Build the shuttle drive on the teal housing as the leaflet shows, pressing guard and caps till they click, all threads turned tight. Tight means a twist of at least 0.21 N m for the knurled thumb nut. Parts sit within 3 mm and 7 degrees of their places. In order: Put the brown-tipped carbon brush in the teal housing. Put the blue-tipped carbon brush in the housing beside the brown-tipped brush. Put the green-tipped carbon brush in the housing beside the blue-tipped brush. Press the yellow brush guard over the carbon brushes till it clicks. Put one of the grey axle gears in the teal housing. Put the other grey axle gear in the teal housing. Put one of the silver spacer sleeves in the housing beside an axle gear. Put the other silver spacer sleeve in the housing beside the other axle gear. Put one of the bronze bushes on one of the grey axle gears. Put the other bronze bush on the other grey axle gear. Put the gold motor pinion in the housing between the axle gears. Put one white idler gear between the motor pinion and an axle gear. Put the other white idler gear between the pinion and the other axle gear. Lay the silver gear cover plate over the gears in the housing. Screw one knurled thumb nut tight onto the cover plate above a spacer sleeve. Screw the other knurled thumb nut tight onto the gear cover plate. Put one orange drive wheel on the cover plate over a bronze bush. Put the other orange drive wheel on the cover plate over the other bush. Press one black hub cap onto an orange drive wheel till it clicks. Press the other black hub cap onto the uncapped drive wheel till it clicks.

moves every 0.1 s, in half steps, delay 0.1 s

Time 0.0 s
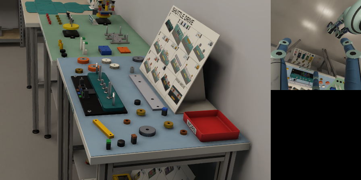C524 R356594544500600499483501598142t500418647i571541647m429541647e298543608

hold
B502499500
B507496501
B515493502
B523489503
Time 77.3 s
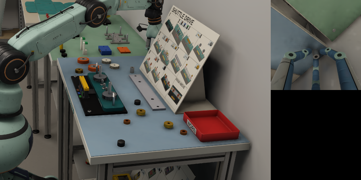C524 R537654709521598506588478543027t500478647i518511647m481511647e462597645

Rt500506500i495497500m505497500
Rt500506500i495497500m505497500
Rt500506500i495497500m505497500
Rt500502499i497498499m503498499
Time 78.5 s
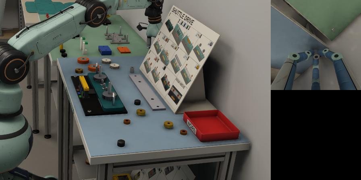C524 R537651709521598506587478543011t500486646i512507647m488507646e462597645

R483420478
R467424460
R451442441
R439464427
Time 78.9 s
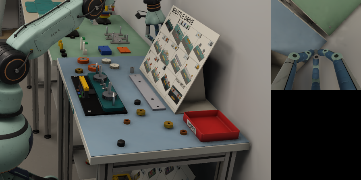C524 R533637705522597506587478543011t500486646i512507647m488507646e458585641

R435484422
R433494421
R433498421
R433500421
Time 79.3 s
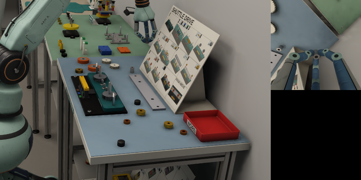C524 R520632688522597506587477543011t500486646i512507647m488507646e445560623

R433500421
R432500420
R435500422t500513493i484489489m515493491
R435500422
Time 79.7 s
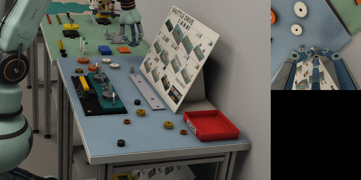C524 R503632669522597507587477543011t500486646i512507647m488507646e428546604

R435498422
R433498421
R433498421
R435500422
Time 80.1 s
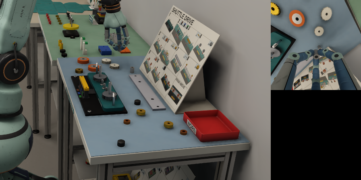C524 R490632653522597507587477543011t500487646i513507646m489507646e417541594

R438500425
R440498426i483491490m514492492
R451504441
R470514466
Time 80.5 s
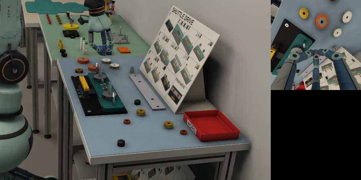C524 R475632635522597507587477543011t500487646i513507646m489507646e398539579

R488516486
R498508496
hold
hold
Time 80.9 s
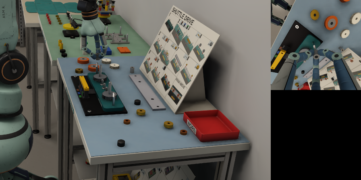C524 R472634632522597506587478544011t500487646i513507646m489507646e397539578

hold
hold
R500504503499500512500
R502510504498500523500
R503514502497500518500
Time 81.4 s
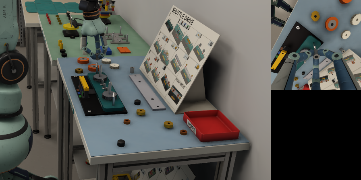C524 R472635632513599505589486544011t500487646i513507646m489507646e400539581

R502514501
R498512499
R498512499
R500508500
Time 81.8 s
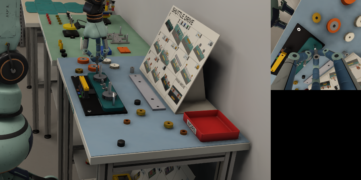C524 R472638632510599505589489544011t500487646i513507646m489507646e402539583

hold
hold
R498520499
R500540500
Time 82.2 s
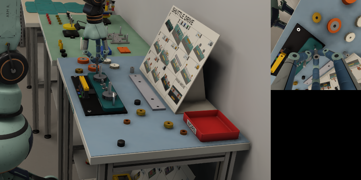C524 R472639632511599505589488544011t500487646i513507646m489507646e403539583

R500548500
R500544500
R500528500
R500512500t501513493m513492493
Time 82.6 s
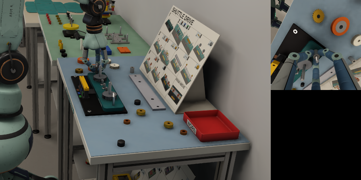C524 R472649632510599504589489544011t500487646i513507646m489507646e407539586

hold
hold
Rt500510495i487492492m511494494
Rt500503498i495497498m504498498
Rt500499500i501500500m499501500
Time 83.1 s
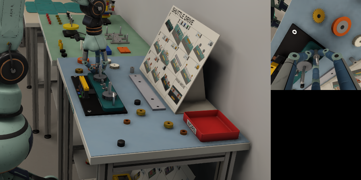C524 R472650632510599505589489544012t500487646i513507646m488507646e408539587

Rt500497500i503502500m497502500
Rt500495500i504502500m496502500
Rt500493500i506503500m494503500
Ri504502500
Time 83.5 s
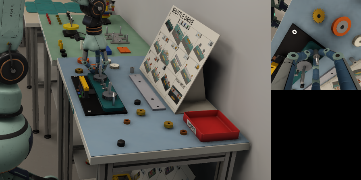C524 R472650632510599505589489544020t500482646i516509647m485509646e407539587

Rt500497500
R500498500
R500488500
R502470501
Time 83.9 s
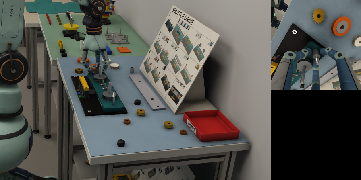C524 R472649632510599505589489544028t500478646i519511647m481511646e407539586

R505444503
R515428510500500503500
R543440530498500506500
R570464550497500508500
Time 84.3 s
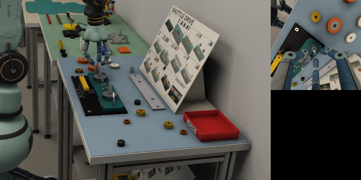C524 R475637634510599505589489544028t500478646i519511647m481511646e407539586

R584488561497500508500
R587498564497500505500
R587504564497500505500
R587512561498500506500
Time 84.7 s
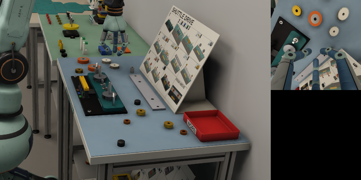C524 R492634647504600502590496544028t500478646i519511647m481511646e426544600

R574536552499500504500
R552558537499500502500
R528558520499500502500
R510544507
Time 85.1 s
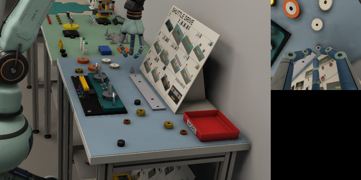C524 R506642657500600500590500544028t500478646i519511647m481511646e440553610

R502524501
hold
hold
hold
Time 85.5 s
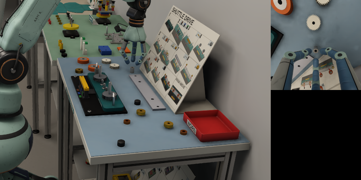C524 R507647657500600500590500544028t500478646i519511647m481511646e441553610

hold
R500518500
R500536500
R501538498
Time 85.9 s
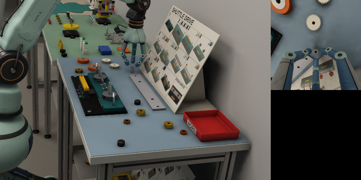C524 R507651657500600500590500544028t500478646i519511647m481511646e442554611

R501528498
R498516499
hold
hold
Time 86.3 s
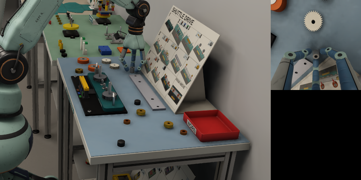C524 R507655657500600500590500544028t500478646i519511647m481511646e443555612

hold
Rt500505500i495498500m504498500
hold
Rt500505500i495498500m504498500
Rt500505500i495497500m504497500
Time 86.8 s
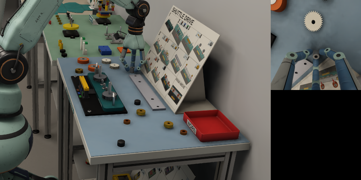C524 R507655657500600500590500544019t500483646i515509647m484509647e443555612

Rt500505500i496497500m504497500
Rt500505500i495497500m504497500
Rt500502499i497498498m503499498
Rt500506496i491495494m509495495
